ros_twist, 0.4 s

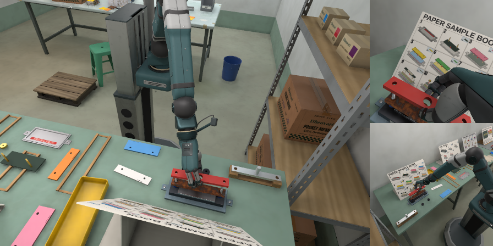R 352 -534 120, 36 0 -93, 0 -100 0, 25, tips 15 27 124, 24 67 125, 6 68 125. Base. Camera 354 -946 740, -12 72 -68, 97 22 7

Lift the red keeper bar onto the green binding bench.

twist: {linear: {x: -0.034, y: 0.164, z: -0.008}, angular: {x: 0.02, y: 0.01, z: 0.09}}
gripper: {position: 0.010}
thumb: {thumb_x: 0.004, thumb_y: -0.001, thumb_z: 0.000}
index: {index_x: 0.000, index_y: 0.000, index_z: 0.000}
middle: {middle_x: 0.000, middle_y: 0.000, middle_z: 0.000}
cmd_vel: {linear: {x: 0.000, y: 0.000}, angular: {z: 0.000}}
